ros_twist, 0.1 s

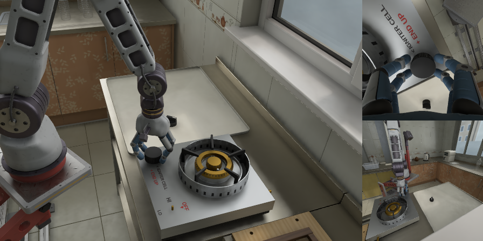R 541 -232 93, -1 0 -100, -47 88 0, 47, tips 19 -32 146, 18 32 146, -18 32 147, -18 -32 147. Base. Camera 11 -777 775, 62 52 -59, 65 -76 3

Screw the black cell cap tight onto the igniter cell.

twist: {linear: {x: 0.000, y: 0.000, z: 0.000}, angular: {x: 0.00, y: 0.00, z: 0.09}}
gripper: {position: 0.047}
thumb: {thumb_x: 0.000, thumb_y: 0.000, thumb_z: 0.000}
index: {index_x: 0.000, index_y: 0.000, index_z: 0.000}
middle: {middle_x: 0.000, middle_y: 0.000, middle_z: 0.000}
ring: {ring_x: 0.000, ring_y: 0.000, ring_z: 0.000}
cmd_vel: {linear: {x: 0.000, y: 0.000}, angular: {z: 0.00}}
